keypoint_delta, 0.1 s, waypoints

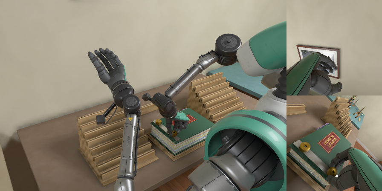R 143 638 845, 1 100 0, 71 0 70, 19, tips 15 29 124, 24 62 125, 6 65 125, -10 43 56, -22 42 51. L -153 269 744, -62 -73 28, -5 -33 -94, 34, tips 15 -22 125, 21 -71 125, 4 -72 126, -13 -72 121, -28 -74 110. Base. Camera 738, 1 48 88, 100 -2 0

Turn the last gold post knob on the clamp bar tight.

R500499500499499494500499505t500499500i499502500m500502500r500500500l500500500 L500500499501501505500498496t500500499i500500500m500499500l500500500 B500500500
